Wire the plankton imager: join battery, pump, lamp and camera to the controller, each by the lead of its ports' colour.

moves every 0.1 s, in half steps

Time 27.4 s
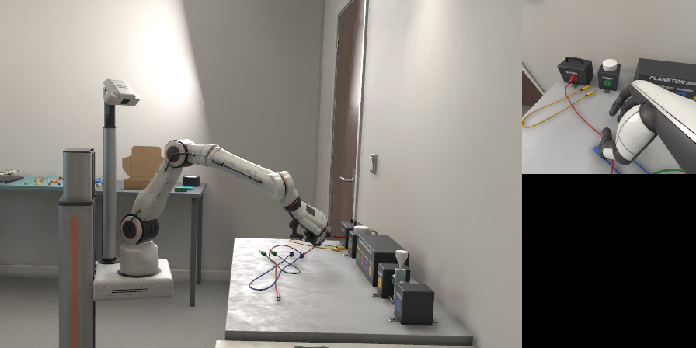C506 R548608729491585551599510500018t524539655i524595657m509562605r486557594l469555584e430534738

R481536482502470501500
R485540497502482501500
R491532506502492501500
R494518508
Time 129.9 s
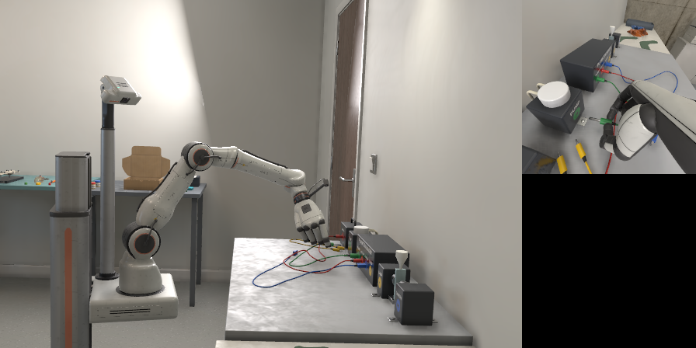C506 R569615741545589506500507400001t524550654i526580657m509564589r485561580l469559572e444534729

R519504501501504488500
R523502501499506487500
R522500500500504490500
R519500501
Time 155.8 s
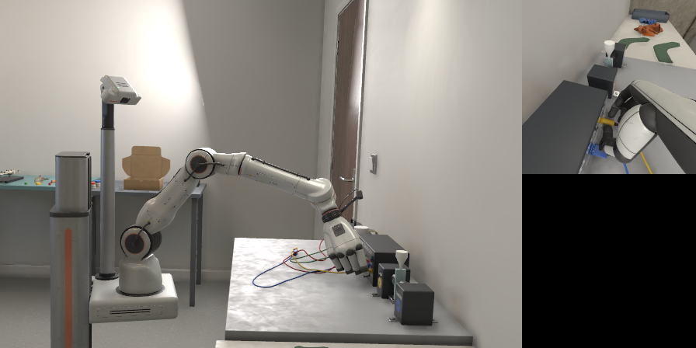C506 R589615660548587515502516401008t523545654i525588656m509561600r486558585l469557578e453537699

R490486500t501501500m500500503r500498505l500500504
R481474499t501499501m500500503r500500503l500500502
R461460500m500500503r500500503l501500502
R445454506500496500500t500499500i500501500m500501503r500500503
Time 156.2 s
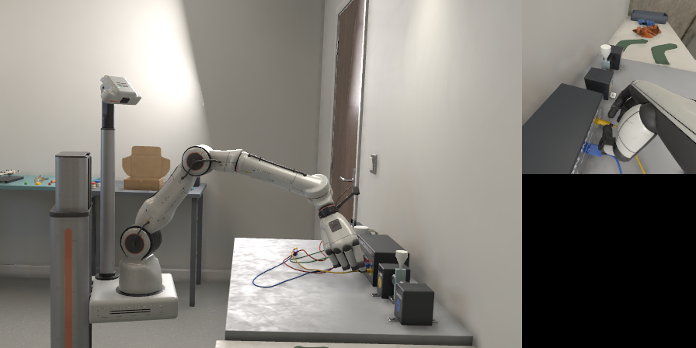C506 R584611660548587515502516401008t524545655i525588657m509561604r486556591l469557583e448534700

R439460529498482499500l501499501
R442478553497470501500r500501502l500499501
R450492565497466501500
R457496570498464499500
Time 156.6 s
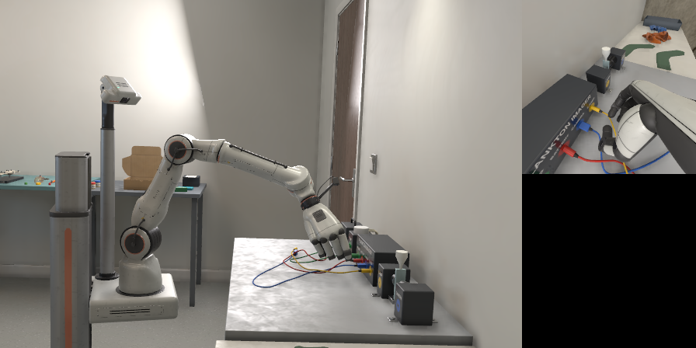C506 R572605670545587521520513403009t524545654i525589657m509562605r486557594l469556584e433526703

R463500569500462500500l501500501
R464502567500462500500
R465502566498462499500
R465500568499462497500
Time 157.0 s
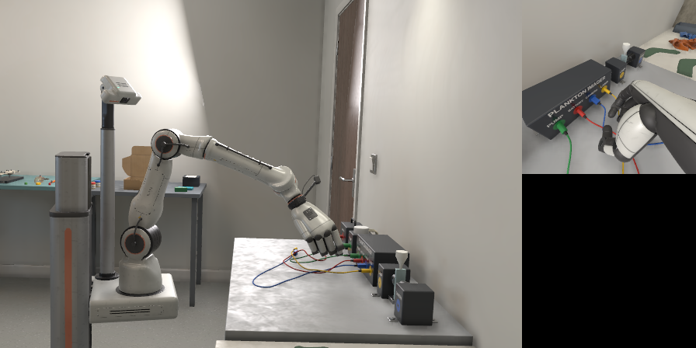C506 R564606685539587531547511412009t524545654i525589657m509562605r486557594l470556585e421522705

R464500570499462497500
R465502568501462498500
R465502568501462498500
R467502569501462498500
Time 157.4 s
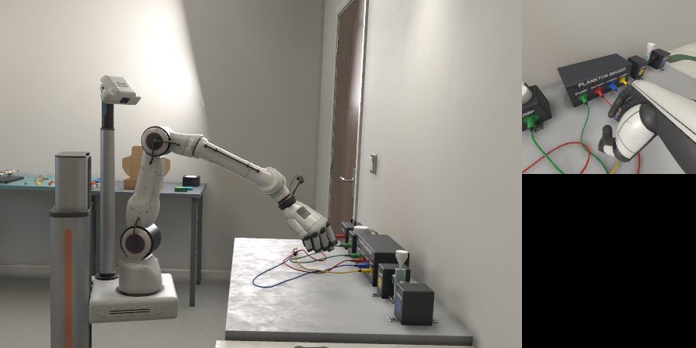C506 R556607701530587540569509428009t524545654i525589657m509562605r486557594l470556585e413520707

R467500569501462498500
R467500569501462498500
R466500571502462497500
R466502571502462497500
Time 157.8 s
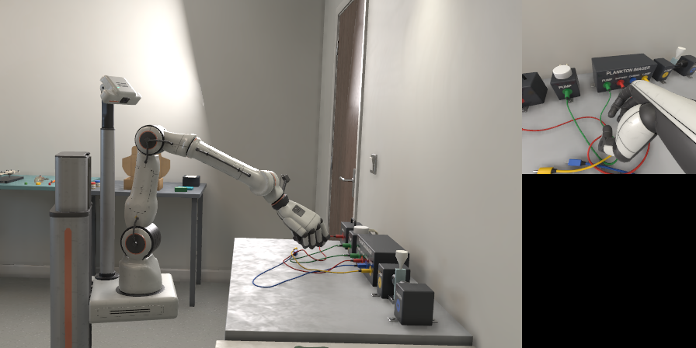C506 R549607716520587546586507450009t524545654i525589657m509562605r486557594l470556585e408519707

R466502571502462497500
R467502569502462497500
R468504572502460497500
R468510572503462499500
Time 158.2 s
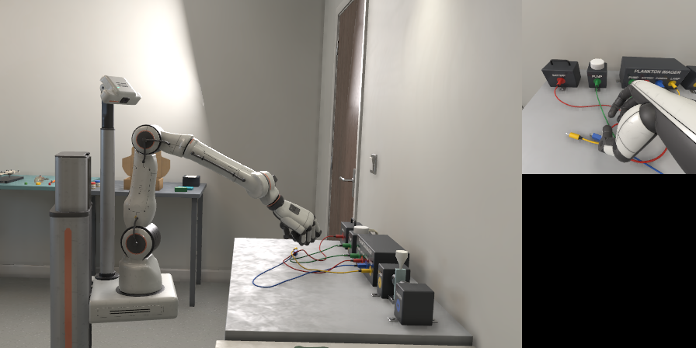C506 R541609732509587549597504476009t524545654i525589657m509562605r486557594l470556585e405519708

R471522570503468499500
R479532563504474498500
R487536544503484499500
R495530525503494499500
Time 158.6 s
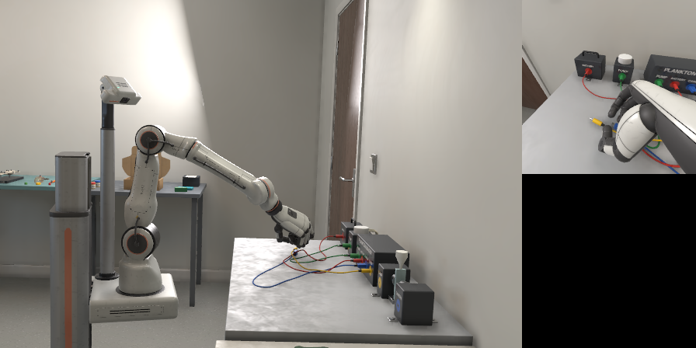C506 R536615745500587550600503495009t524545654i525589657m509562605r486557594l470556585e408519708

R499516512
hold
R498498499502500501500
hold
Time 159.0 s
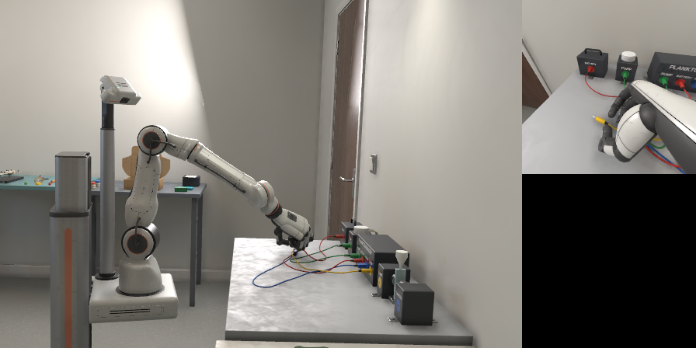C506 R535617746499586551600503496009t524545654i525589657m509562605r486557594l470556585e410520708

R500500500
hold
R501500503
R503502507
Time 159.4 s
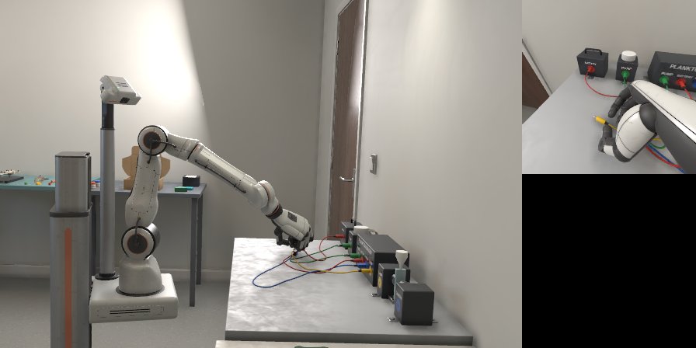C506 R536617747499586551600504496009t524545654i525589657m509562605r486557594l470556585e410520708

R504504508
R504504508
R502502508
R502502508
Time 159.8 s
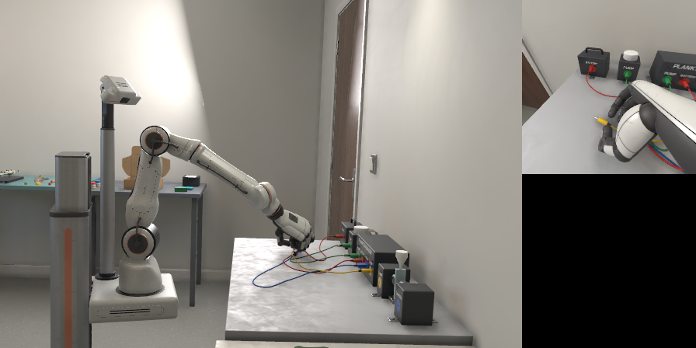C506 R537619749499586551600504496009t524545654i525589657m509562605r486557594l470556585e411520709

R503504507501502498500
R504504508
R503504507
R503504507
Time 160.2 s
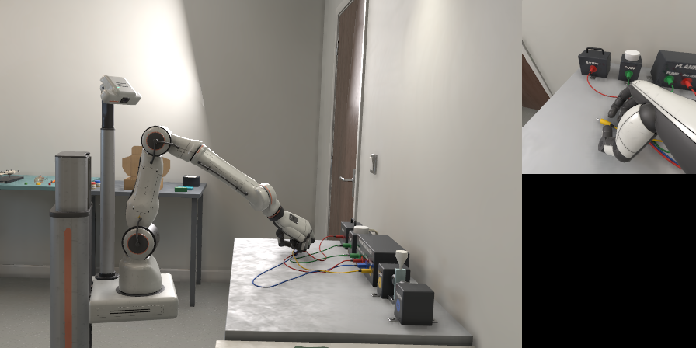C506 R538620750500586552600503495009t524545654i525589657m509562605r486557594l470556585e413520709

R501506506
R501508506
R501510503
R500510500
